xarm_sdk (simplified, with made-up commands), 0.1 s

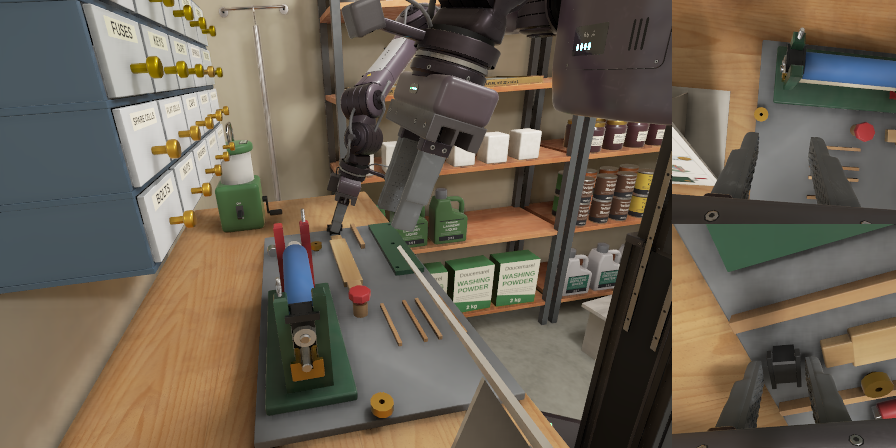R 489 -315 39, 34 -7 -94, 20 98 0, 33. L 491 166 245, 34 -4 -94, 0 -100 4, 40. Base. Camera 596 495 371, -12 -92 -38, -99 16 -7
right.set_servo_cartesian([488.7, -314.6, 39.0, -179.8, 20.2, 168.3])
right.set_gripper_position(257)
left.set_servo_cartesian([490.9, 166.1, 245.4, 177.5, -19.8, 0.6])
left.set_gripper_position(306)
base.move(0.0, 0.0, 0.0)

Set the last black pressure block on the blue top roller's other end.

right.set_servo_cartesian([488.5, -314.6, 39.1, -179.9, 20.3, 168.3])
right.set_gripper_position(2)
left.set_servo_cartesian([490.9, 165.9, 245.3, 177.5, -19.8, 0.6])
base.move(0.0, -0.1, 0.0)
